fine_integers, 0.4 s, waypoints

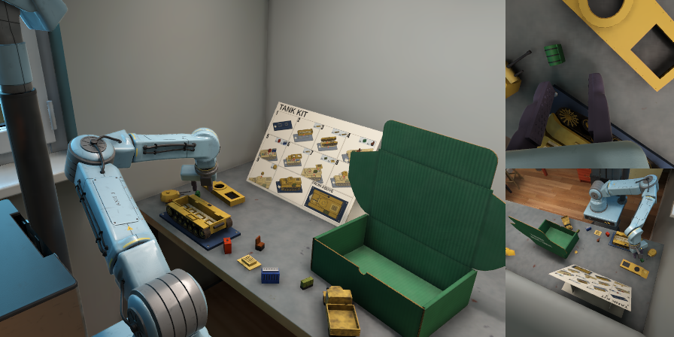R 483 438 58, 29 31 -91, 73 -68 0, 38. Camera -233 -529 663, 62 67 -41, 73 -68 1
48294,43817,5814,-26667,-11578,-5935,3762

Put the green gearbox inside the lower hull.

48439,45483,4882,-26547,-11767,-5916,3761
